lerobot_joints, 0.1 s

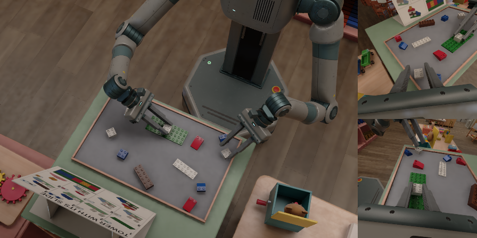R joints 33 30 -22 96 -93 86 -55, 600 -126 816, 1 80 -60, 100 -2 0, 30. L joints 21 23 -22 131 -148 89 10, 591 124 842, 62 -40 -68, -54 -84 0, 45. Torso joints 639. Base. Camera 1205 196 2365, -39 -17 -91, -43 90 1
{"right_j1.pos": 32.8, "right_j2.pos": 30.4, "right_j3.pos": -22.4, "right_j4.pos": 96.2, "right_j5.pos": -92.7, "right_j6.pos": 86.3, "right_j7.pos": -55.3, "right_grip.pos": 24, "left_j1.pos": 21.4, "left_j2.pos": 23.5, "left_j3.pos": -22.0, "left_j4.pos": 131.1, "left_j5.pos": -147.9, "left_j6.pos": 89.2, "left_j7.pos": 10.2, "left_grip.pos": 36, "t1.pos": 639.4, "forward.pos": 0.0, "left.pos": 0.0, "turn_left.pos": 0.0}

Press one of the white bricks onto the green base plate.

{"right_j1.pos": 32.7, "right_j2.pos": 30.3, "right_j3.pos": -23.0, "right_j4.pos": 96.0, "right_j5.pos": -93.6, "right_j6.pos": 86.5, "right_j7.pos": -55.2, "right_grip.pos": 16, "left_j1.pos": 21.1, "left_j2.pos": 23.5, "left_j3.pos": -22.1, "left_j4.pos": 130.7, "left_j5.pos": -148.1, "left_j6.pos": 88.7, "left_j7.pos": 10.0, "left_grip.pos": 36, "t1.pos": 638.3, "forward.pos": 0.1, "left.pos": -0.2, "turn_left.pos": 0.0}
